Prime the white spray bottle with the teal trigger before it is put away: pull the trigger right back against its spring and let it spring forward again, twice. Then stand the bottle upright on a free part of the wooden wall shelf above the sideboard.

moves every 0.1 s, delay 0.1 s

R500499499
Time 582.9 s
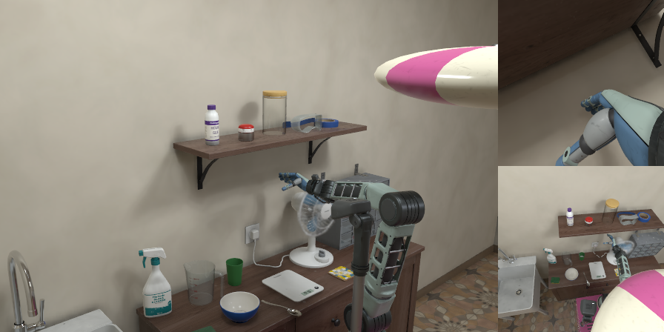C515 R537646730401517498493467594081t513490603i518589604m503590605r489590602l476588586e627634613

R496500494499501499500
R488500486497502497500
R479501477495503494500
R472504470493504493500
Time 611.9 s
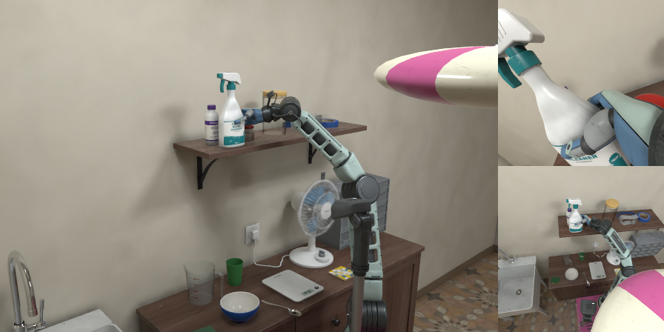C515 R486571673420528448445500584054t513504606i517570607m503571605r489571602l476572592e608639676

Rt501494499i500509499m500510500r500510500l500507498
Rt500489498i500511498m500517500r500516500l501511495
Rt500489497i500511497l500512494
Ri500508498l500507497
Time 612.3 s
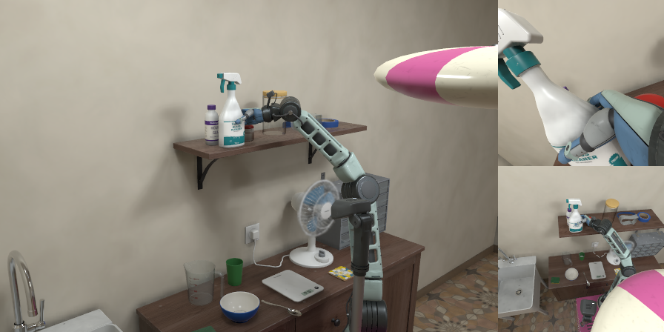C515 R486571673420528448445500584071t513497605i517580607m503582606r489583603l476579590e608639676

Ri500504499
Ri500504499l500501500
Rl500501499
hold
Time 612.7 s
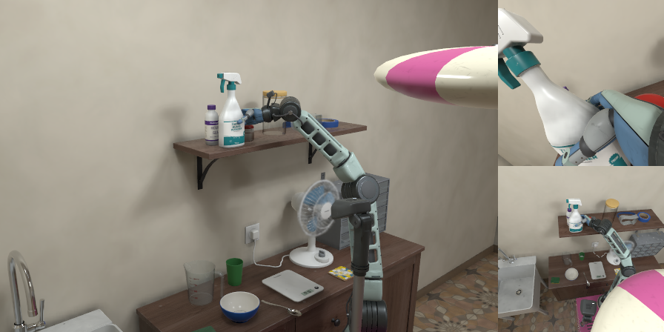C515 R486571673420528448445500584081t513490603i518588605m503590605r489590602l476587586e608639676

Ri500501500
hold
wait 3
R503497500
R508494502500501500500
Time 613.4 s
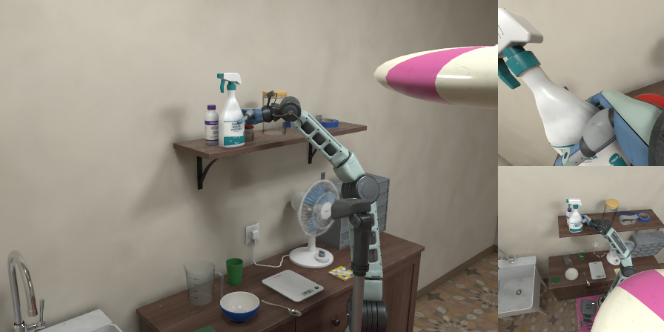C515 R486571673420528448445500584081t513490603i517588605m503590605r489590602l477585587e608639676

R515491504500502500500
R523488505500504500500
R531488505500504500500
R537491502500504500500
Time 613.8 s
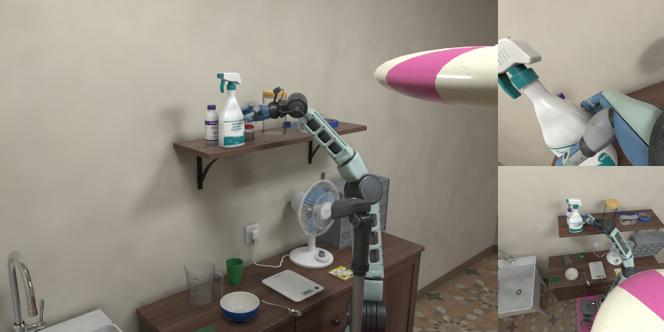C515 R494567676417528451449500586081t513490603i517588605m503590605r489590602l477586587e611638675

R541495500500504500500
R541497496500504500500
R539498493500504500500
R533498491500503500500
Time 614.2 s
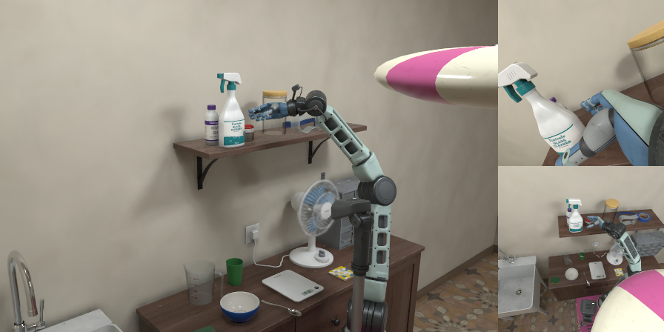C515 R511565676415527456454500589081t513490603i517588605m503590605r489590602l477586587e624639675

R528498491500502500500
R521498490501501500500
R515498493501501500500
hold
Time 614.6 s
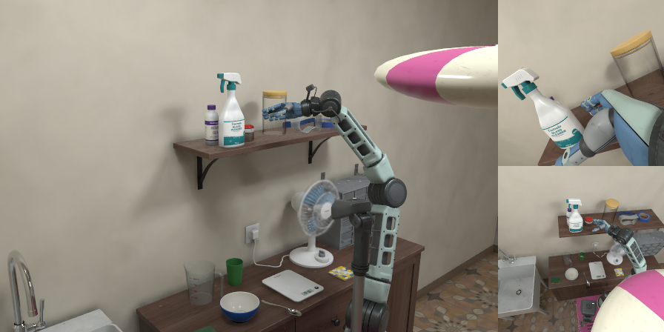C515 R522565673413527459457500590081t513490603i517588605m503590605r489590602l477586587e633640675

R501499498
hold
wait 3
R499500498
hold
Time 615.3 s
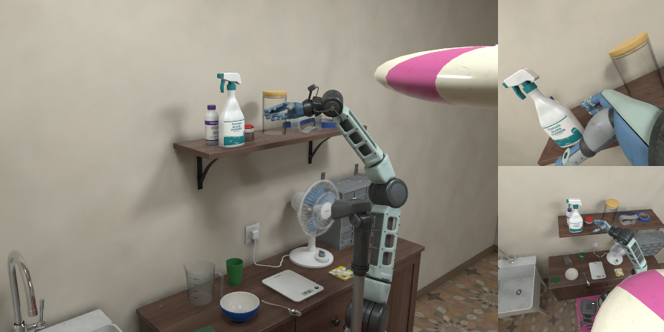C515 R523564673413528459457500590081t513490603i517588605m503590605r489590602l477587586e634640675

hold
hold
hold
hold
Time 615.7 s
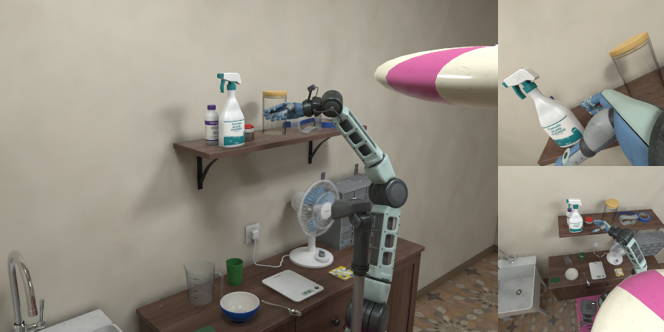C515 R523565672413528459457500590081t513490603i517588605m503590605r489590602l476587586e634640675

hold
hold
hold
hold
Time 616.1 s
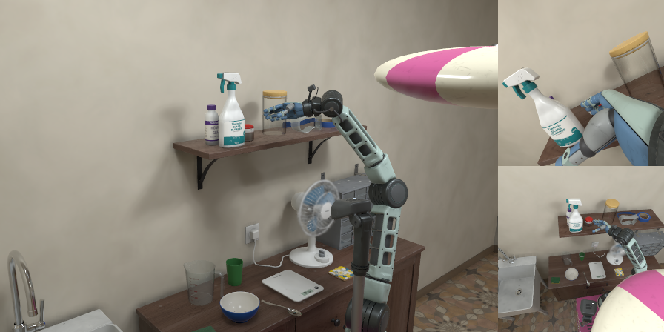C515 R523565673413528459457500590081t513490603i517588605m503590605r489590602l476587586e634640675

hold
hold
hold
hold
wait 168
done
